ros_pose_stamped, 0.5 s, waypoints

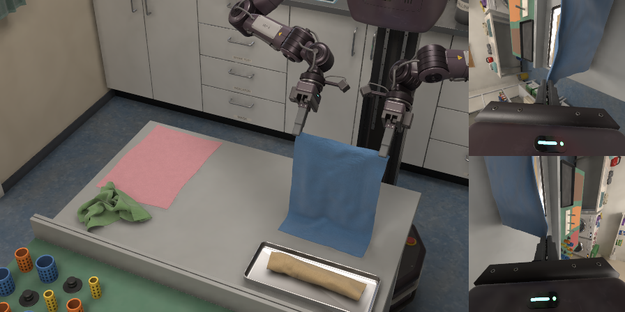R 536 -124 1130, 74 0 -67, 67 0 74, 1. L 537 104 1131, 74 0 -67, -67 0 -74, 2. Base. Camera 1772 272 2069, -71 -33 -62, -41 91 -1
right_pose: {position: {x: 0.5360, y: -0.1239, z: 1.1304}, orientation: {x: 0.644, y: 0.648, z: 0.288, w: 0.287}}
right_gripper: {position: 0.0015}
left_pose: {position: {x: 0.5373, y: 0.1044, z: 1.1308}, orientation: {x: -0.645, y: 0.647, z: -0.288, w: 0.288}}
left_gripper: {position: 0.0018}
base: {forward: 0.0000, left: 0.0000, turn_left: 0.000}

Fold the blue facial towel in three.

right_pose: {position: {x: 0.4863, y: -0.1240, z: 1.0841}, orientation: {x: 0.658, y: 0.657, z: 0.261, w: 0.260}}
right_gripper: {position: 0.0009}
left_pose: {position: {x: 0.4873, y: 0.1044, z: 1.0844}, orientation: {x: -0.657, y: 0.659, z: -0.259, w: 0.259}}
left_gripper: {position: 0.0000}
base: {forward: 0.0001, left: 0.0000, turn_left: 0.000}
